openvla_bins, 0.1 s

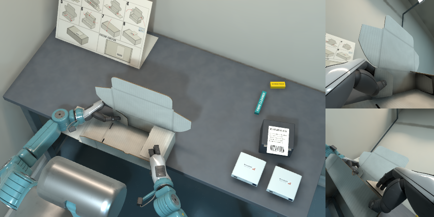R -37 184 1732, -17 -13 98, -3 -99 -14, 41, tips 16 17 125, 21 73 126, 4 74 125. L -174 35 1877, 89 42 16, -43 90 7, 0, tips 22 -46 120, 19 -62 126, 4 -55 124. Base. Camera 2454, -1 -52 -85

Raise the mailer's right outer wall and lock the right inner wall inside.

127 128 130 119 131 118 97 128 129 128 128 128 128 128 128 128 128 128 128 128 128 128 0 128 128 128 128 128 128 128 128 128 128 128 128
